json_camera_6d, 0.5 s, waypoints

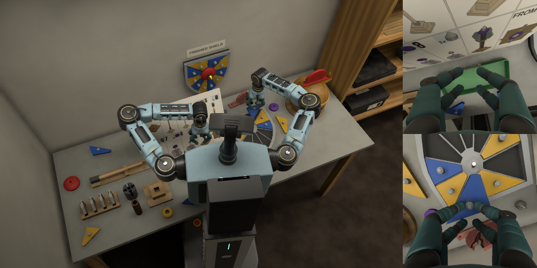R 288 -157 1810, 1 57 82, -100 -2 2, 12, tips 19 -15 131, 19 14 130, -19 12 130, -19 -12 130. L -6 25 1646, 0 56 83, 99 -11 7, 22, tips 19 19 131, 19 -19 131, -19 -19 131, -19 19 131. Base. Camera 1515, 0 -56 -83
{"right": {"position": [0.288, -0.157, 1.810], "rotation": [-0.030, 0.824, -0.565, -1.000, -0.019, 0.024], "gripper": 0.012, "thumb": [0.019, -0.015, 0.131], "index": [0.019, 0.014, 0.130], "middle": [-0.019, 0.012, 0.130], "ring": [-0.019, -0.012, 0.130]}, "left": {"position": [-0.006, 0.025, 1.646], "rotation": [-0.133, -0.819, 0.558, 0.991, -0.112, 0.071], "gripper": 0.022, "thumb": [0.019, 0.019, 0.131], "index": [0.019, -0.019, 0.131], "middle": [-0.019, -0.019, 0.131], "ring": [-0.019, 0.019, 0.131]}, "base": [0.000, 0.000, 0.000]}

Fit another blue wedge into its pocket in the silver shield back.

{"right": {"position": [0.287, -0.150, 1.823], "rotation": [0.014, 0.828, -0.560, -1.000, 0.014, -0.004], "gripper": 0.010, "thumb": [0.019, -0.014, 0.130], "index": [0.019, 0.012, 0.130], "middle": [-0.019, 0.012, 0.130], "ring": [-0.019, -0.012, 0.130]}, "left": {"position": [-0.005, 0.025, 1.646], "rotation": [-0.133, -0.819, 0.558, 0.991, -0.111, 0.072], "gripper": 0.022, "thumb": [0.019, 0.018, 0.131], "index": [0.019, -0.018, 0.131], "middle": [-0.019, -0.018, 0.131], "ring": [-0.019, 0.018, 0.131]}, "base": [0.000, 0.000, 0.000]}
